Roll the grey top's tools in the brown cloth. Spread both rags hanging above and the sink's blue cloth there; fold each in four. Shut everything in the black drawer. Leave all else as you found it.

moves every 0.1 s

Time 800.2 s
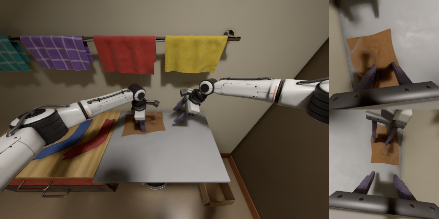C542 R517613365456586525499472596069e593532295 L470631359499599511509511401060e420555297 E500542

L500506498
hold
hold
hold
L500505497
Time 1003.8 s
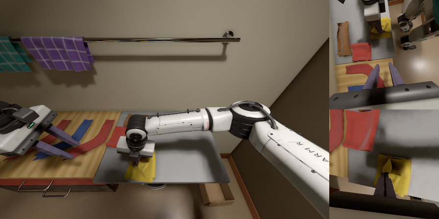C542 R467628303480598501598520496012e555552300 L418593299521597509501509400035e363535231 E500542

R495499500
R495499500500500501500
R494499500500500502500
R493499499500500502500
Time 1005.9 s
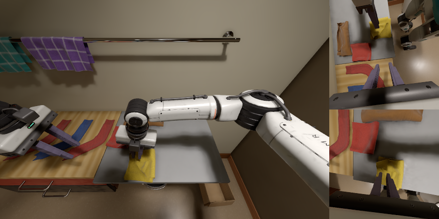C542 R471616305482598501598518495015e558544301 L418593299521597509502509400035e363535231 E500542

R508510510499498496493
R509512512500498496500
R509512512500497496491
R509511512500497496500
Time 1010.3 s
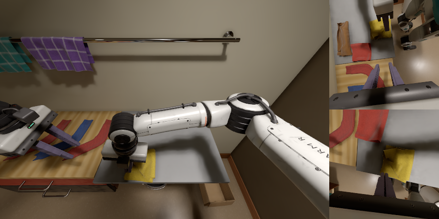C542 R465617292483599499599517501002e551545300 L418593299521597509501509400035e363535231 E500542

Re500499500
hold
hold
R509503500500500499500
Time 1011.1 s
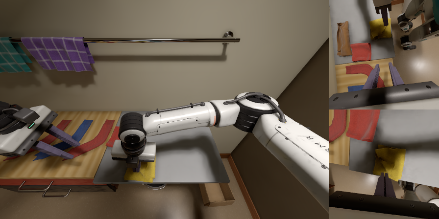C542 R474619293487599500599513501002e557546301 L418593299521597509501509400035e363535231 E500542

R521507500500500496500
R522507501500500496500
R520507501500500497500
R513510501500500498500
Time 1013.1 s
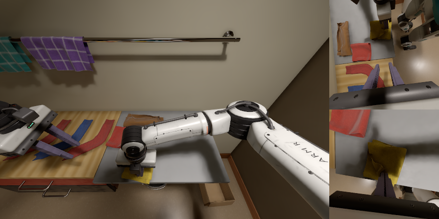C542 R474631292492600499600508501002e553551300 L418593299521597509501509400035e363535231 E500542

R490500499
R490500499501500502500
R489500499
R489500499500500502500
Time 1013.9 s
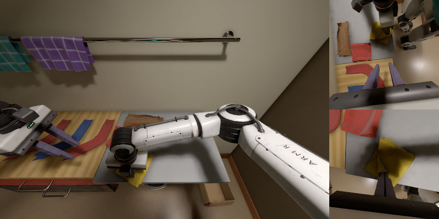C542 R465631291488599500599512501002e547553298 L418593299521597509501509400035e363535231 E500542

R490498499500500502500
R496490500
R502481502500500501500e506486504
R504477502e507486504
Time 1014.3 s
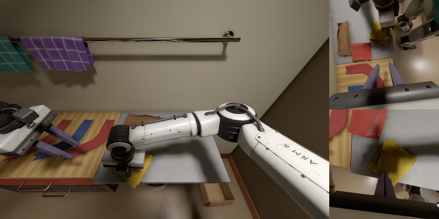C542 R462628291486599500599514501002e547551299 L418593299521597509501509400035e364535231 E500542

R504476502500500501500e506489503
R504477502e506489503
R504478502e506488503
R502487501e505491502
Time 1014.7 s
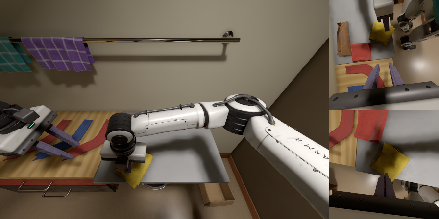C542 R464617292485599500599515501002e550546300 L418593299521597509501509400035e363535231 E500542

R501496500e503496501
R500500500500500500500e501501500
R500500500
hold
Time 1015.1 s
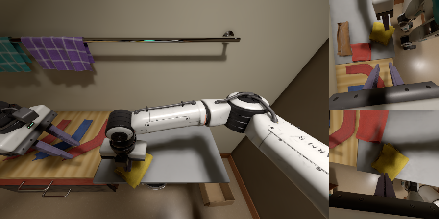C542 R465615292484599500599516501002e550545300 L418593299521597509502509400035e363535231 E500542

R501500500500500500505
R506497502501500500500 L502499502500497500500
R512493505502500500506 L504498504500494499500
R518490508503500500500 L506496506501490498500
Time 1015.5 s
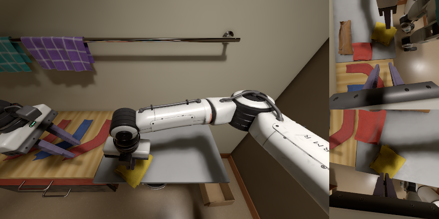C542 R468613294484599502599516501006e553544301 L419593301521597511508509401035e363536231 E500542

R522487509503500500504 L508495507501487498500
R526485510503500501500 L509495508501486498500
R529484511504500500500 L510495510502484497500
R530483512505500500500 L510494510502483497500
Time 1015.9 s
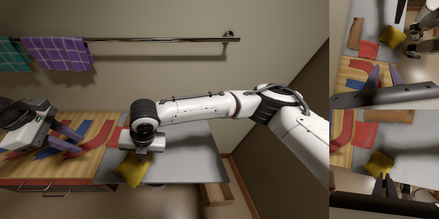C542 R479608298483598507599517502010e564540301 L423591304522596517528511405035e364536233 E500542

R529483512505499500505 L509494509501484497500
R529483512504499500500e530486497 L509494510501484498500
R530484511504500500503e530487495 L509494510501483498500
R530483511504500500500e529489493 L510495509502483497500
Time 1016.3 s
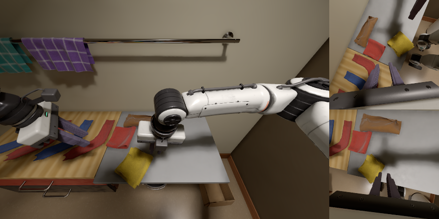C542 R492601303482597514598517504018e579535300 L427589308520595524552511415035e364538237 E500542

R530484512504500500503e530488491 L510495509502484497500
R530485513505500499500e531491490 L510495509501484497500
R531486513505500499500e531492488 L510494510501484496500
R532487513505501499500e529493487 L511494510502485495500
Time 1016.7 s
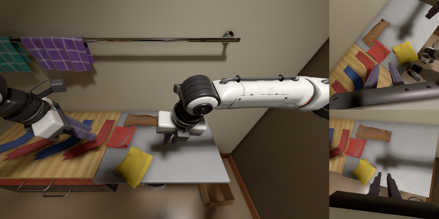C542 R507593309482596522598517505021e593531295 L432585313518593532574509433035e365540242 E500542

R533489513506501499504 L512495510502486495500
R534491513506500499500 L512496510501487495500
R534491514506500499500 L512496510501487494500
R533490514506500499500 L512495511502486494500
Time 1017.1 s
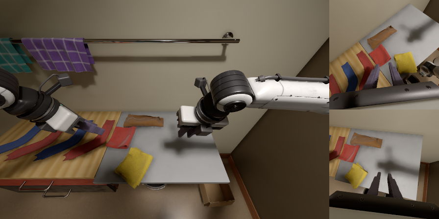C542 R522589315483593531599516506025e606530287 L437584318518591537587503451035e367541248 E500542

R533490514506501499505 L512494511502486495500
R534490514506501499500 L511494510502486495500
R534490514506500499500 L511495510502486494500
R533490514506500499500 L512495510502486494500e507499515
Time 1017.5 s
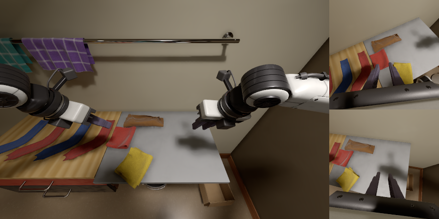C542 R537584321484590540599514508030e619530276 L443582322517588544596496471035e369543254 E500542

R533490514506501499504 L512495510501486494500e508500517
R531491513506501499500e519498474 L510495510501487495500
R527491511505500499500 L508496509502489496500
R522493509504500499500 L507497506501491496500
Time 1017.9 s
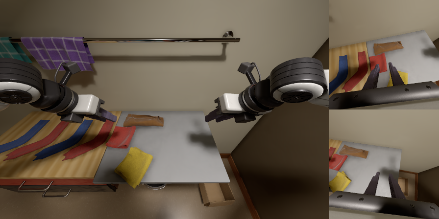C542 R550579327485587547599512508034e627530265 L447579326514586548599490489035e373543261 E500542

R516495507503501500500 L506498504501494497500
R508498504 L503498503501497499500
R503499501 L501500501500499500500
hold
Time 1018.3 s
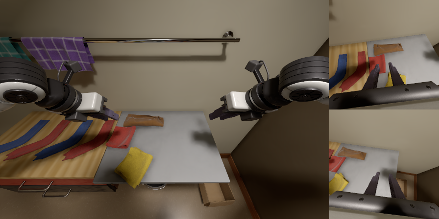C542 R553578328485586549599512508034e630530261 L448578327514586550599488494035e374544263 E500542

hold
hold
B498500495
B495500486
B491500475
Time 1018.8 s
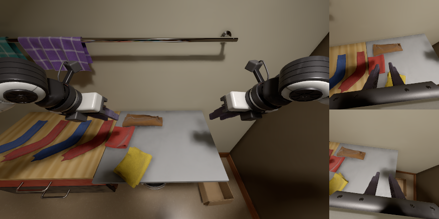C542 R553578328486586549599512508034e630530261 L448579327514586549599488493035e374544263 E500542

R501500499 L501499499 B488500466
B485501457
B481501449
L501500500 B479501442
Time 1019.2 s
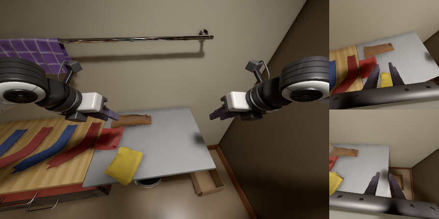C542 R553579328486586549599512508034e630530261 L448579327514586549599488493035e374544263 E500542

R501500499 B477501436
B475502430
B473502426
B472502423
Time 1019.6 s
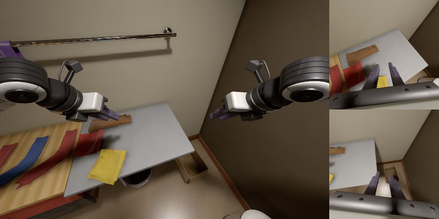C542 R554579328486586549599512508034e630530260 L449579327514586549599488493035e374544264 E500542

B472502422
B472502421
B473502423
B473502425
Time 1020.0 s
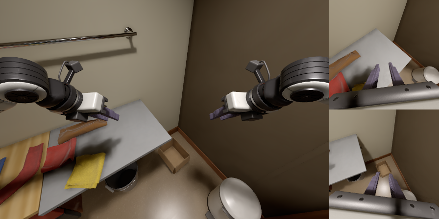C542 R554579328485586549599512508034e630530261 L449578327514586549599488493035e374544264 E500542

R500500500 B474502429
B476502433
B479501439
B481501447
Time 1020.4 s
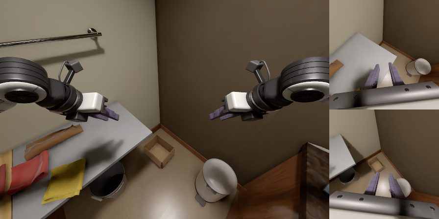C542 R554579328485586549599512508034e631530257 L449578327514586549599488493035e376544266 E500542

B484501455
R499500500 L499500500 B487500463
B490500472
B494500482
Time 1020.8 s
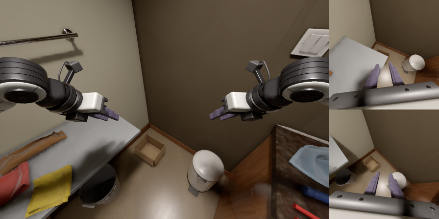C542 R553579328485586549599512508034e630530261 L448578327514586549599488493035e374544264 E500542

R499500501 L499500500 B497500492
B499500495
L499500500 B500500490
R500500500 B501500481
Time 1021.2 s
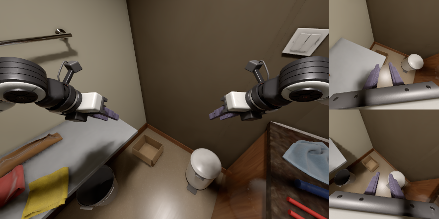C542 R553579328486586549599512508034e630530261 L448578327514586550599488493035e374544263 E500542

L501500500 B500500472
B500500463
R501500499 B500500456
L501500500 B500500449
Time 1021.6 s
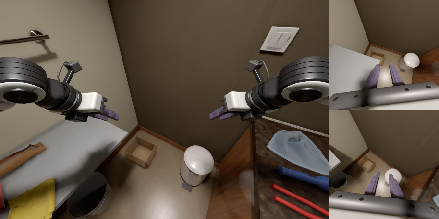C542 R553579328486586549599512508034e630530261 L448578327514586549599488493035e374544264 E500542

B500500442
B500500436
B500500432
B500500428
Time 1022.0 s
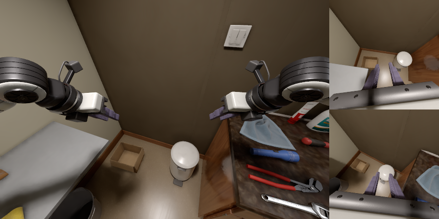C542 R554579328486586549599512508034e630530261 L449578327514586549599488493035e374544264 E500542

B500500424
R501500500 B500500421
L501500500 B500500420
B500500420
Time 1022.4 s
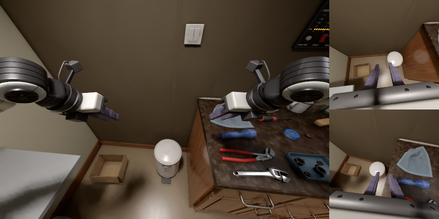C542 R554579328486586549599512508034e630530260 L449578327514586549599488493035e374544264 E500542

B500500421
B500500422
B500500424
B500500428
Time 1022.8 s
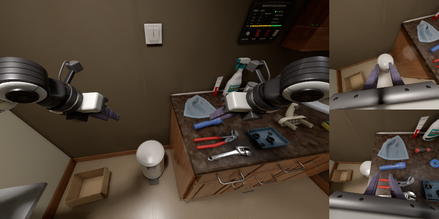C542 R554579328485586549599512508034e630530260 L449579327514586549599488493035e375544264 E500542

B500500433
B500500438
L499499500 B500500443
B500500450
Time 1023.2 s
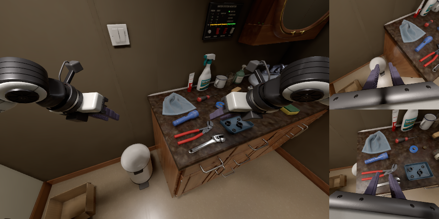C542 R554579328485586549599512508034e630530260 L449578327514586549599488493035e374544264 E500542

R499500500 B500500457
B500500465
B500500473
L499500500 B500500482
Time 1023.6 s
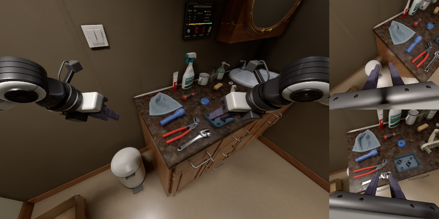C542 R553579328486586549599512508034e630530261 L448578327514586549599488493035e374544264 E500542

R499500500 B500500490
L499501499
hold
L500500500
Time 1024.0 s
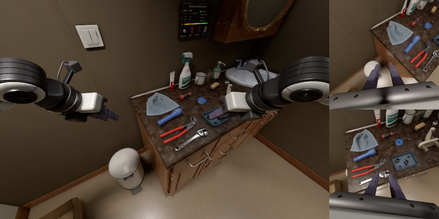C542 R553579328486586549599512508034e630530261 L448579327514586549599488493035e374544263 E500542

hold
hold
R497501506500499500500 L503501503
R494501512500498499500 L506502507
R491502518500497499500 L508503511500499501500
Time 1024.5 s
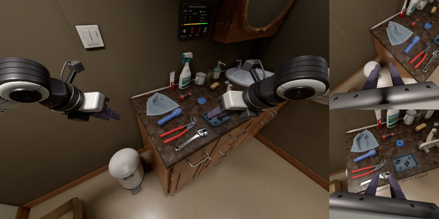C542 R552579331485586549599512509034e628530263 L450579329514586549599488493035e375544265 E500542

R489502522500496499500 L510504514
R487503525501495499500 L512504516500499501500
R486503528501494499500 L513504517500499502500
R486503529501494499500 L514504518500499502500
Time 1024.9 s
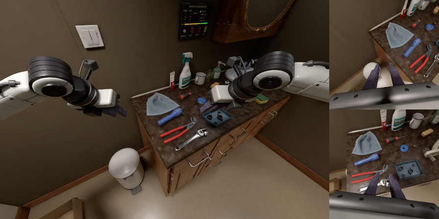C542 R546580342483586548598510517034e623531272 L455581335511586549599490495035e382546274 E500542

R486502529501494499497 L514504518500499501497
R485502529501495499500e482497519 L513504518501499501500
R485502529501495499500 L513504517501499501500
R485502529501494499500 L513504517500499501500
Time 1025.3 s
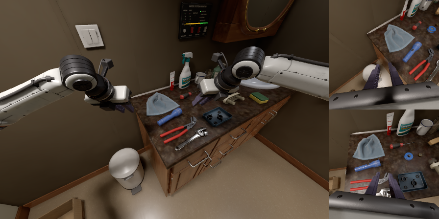C542 R540581355481586547597508525031e615530280 L461582343508586550600492497032e389547281 E500542

R486503528501494499500 L514504518500499501500
R486502529501495499500 L514504518501499501500
R485502529501495499500 L514504518501499501500
R485504528501495499500 L513505518500499501500
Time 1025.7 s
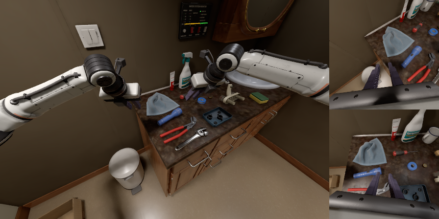C542 R533582367478587545594506533031e605531288 L467584351506587550600494498032e398548288 E500542

R487506528501495499500 L513506517500498501500
R488510525501495499500 L513510517501498501500
R490516522501496498500 L512516517501499501500e515501508
R491522520501496498500 L510521517500499501500e515504507
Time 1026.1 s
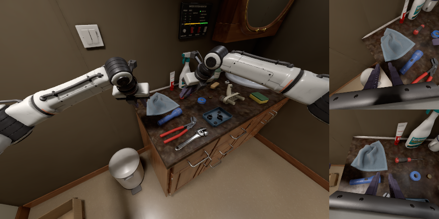C542 R528587379477587544591504540031e595534294 L472589359503587550600496501032e405549292 E500542

R492525518502496499500 L510522517500498501500
R493526518502497499500 L510524516500498502500
R494525518501497499500e482509506 L510522516501498502500
R493524516501497499500 L508521515501498501500
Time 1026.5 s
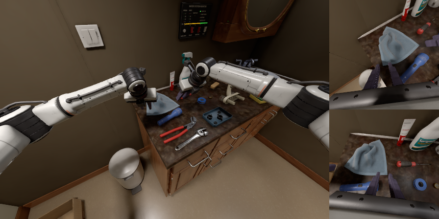C542 R525598387476587543589502546031e586539297 L477599367499587549600499504032e413552295 E500542

R494521514501497499500 L508519513
R495517511501498499500 L507515510500499501500
R497512508501498499500 L505511508
R498506505 L502506504
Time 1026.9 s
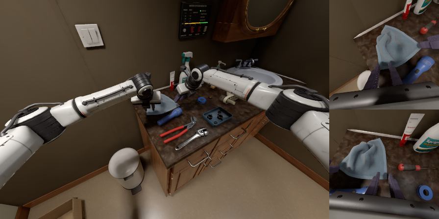C542 R523605391475587543587500549031e579543299 L480605371497587549600500506032e419554297 E500542

L500501501501500500500
hold
L500500500
hold
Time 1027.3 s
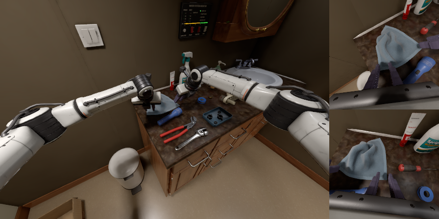C542 R522606392475587543587500549031e579543299 L480606372497587550600500506032e419555297 E500542

R500502500 L500502500
R499504500 L500504501
R499507501 L500507502
R499508501 L499508502
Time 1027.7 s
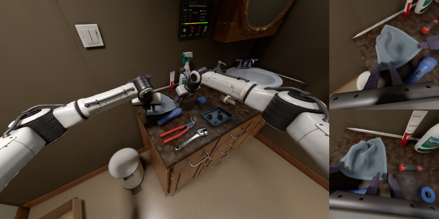C542 R522608392475587543587500549031e578544299 L480608372497587550600500506032e420555296 E500542

R498509501 L499509502
R498510501 L499510502
R498510501500501500500 L499510503e500500499
R498509501 L499508503
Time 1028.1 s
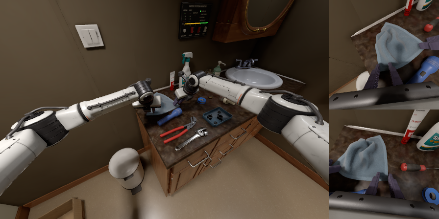C542 R521613393476587543587500549031e576547299 L479613373497587550600500506032e420557296 E500542

R498507501 L500506502500500499500
R499505500 L500506500
R500502500 L499503501
hold
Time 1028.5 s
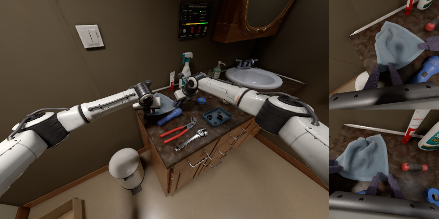C542 R521615393476587543587500549031e575548299 L479615374498587550600499506032e420558296 E500542

L500500500500500500497
L500500500500500500496
L500500500500500500509
hold
hold
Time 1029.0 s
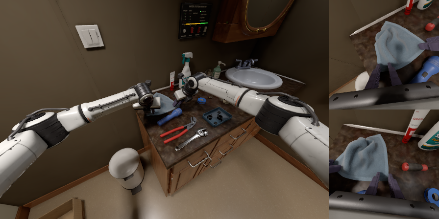C542 R521615393476587544587500549031e575548299 L479615374498587550600499506029e420558296 E500542

hold
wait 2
R500501501
R499502501 L500501501
R499503501 L500502501
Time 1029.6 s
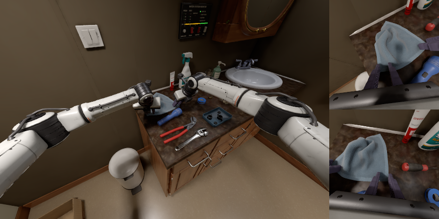C542 R521615393476587543587500549031e575548300 L479615374498587550600499506031e420558296 E500542

R499503501 L500503501
R499503501 L500503502
R499503502 L500503502
R499503501500500500492 L500504501500500500493
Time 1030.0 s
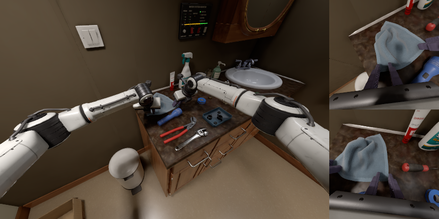C542 R520616394476587544587500549031e574548300 L479616375498587550600499506031e421559296 E500542

L500505501
hold
R499504500 L500504501499499500504
L499505500
